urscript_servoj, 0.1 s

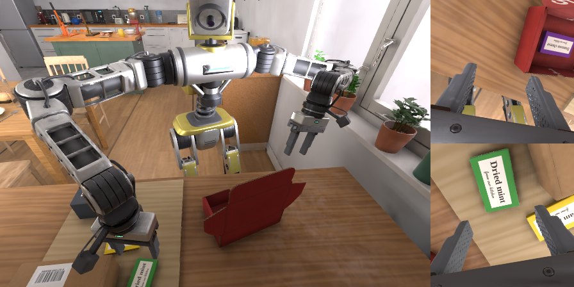R joints 93 60 -107 88 -88 75 -124, 471 -361 100, 0 0 -100, -48 -88 0, 74. L joints 77 53 -74 120 88 -82 66, 398 142 186, 10 -27 -96, -1 -96 27, 60. Torso joints 406. Base. Camera 738 -285 564, -74 32 -59, 39 92 1
servoj([1.6198, 1.0533, -1.8739, 1.5383, -1.5363, 1.3092, -2.1669]) # right
rq_move(84) # right
servoj([1.3452, 0.9278, -1.2843, 2.0918, 1.5278, -1.4343, 1.1459]) # left
rq_move(117) # left
set_torso([0.406])
set_base([0.000, 0.000, 0.0000])

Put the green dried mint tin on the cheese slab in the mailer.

servoj([1.5717, 0.9950, -1.8953, 1.4193, -1.5186, 1.2490, -2.2273]) # right
rq_move(91) # right
servoj([1.3486, 0.9280, -1.2820, 2.0923, 1.5319, -1.4375, 1.1466]) # left
set_torso([0.404])
set_base([0.000, 0.000, -0.0001])
